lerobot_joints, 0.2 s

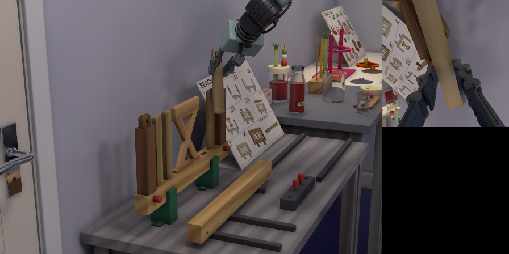R joints 27 21 48 121 89 -49 -45, 592 -27 1093, 64 -43 -63, 69 69 23, 27. Torso joints 382. Base. Camera -190 1494 1419, 48 -83 -28, -87 -50 -2
{"j1.pos": 27.5, "j2.pos": 20.5, "j3.pos": 47.6, "j4.pos": 120.9, "j5.pos": 88.8, "j6.pos": -49.1, "j7.pos": -45.5, "grip.pos": 19, "t1.pos": 382.5, "forward.pos": 0.0, "left.pos": 0.0, "turn_left.pos": 0.0}

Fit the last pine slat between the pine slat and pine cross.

{"j1.pos": 23.8, "j2.pos": 21.4, "j3.pos": 45.9, "j4.pos": 128.5, "j5.pos": 73.2, "j6.pos": -52.9, "j7.pos": -32.7, "grip.pos": 0, "t1.pos": 382.5, "forward.pos": 0.2, "left.pos": 0.0, "turn_left.pos": 0.0}
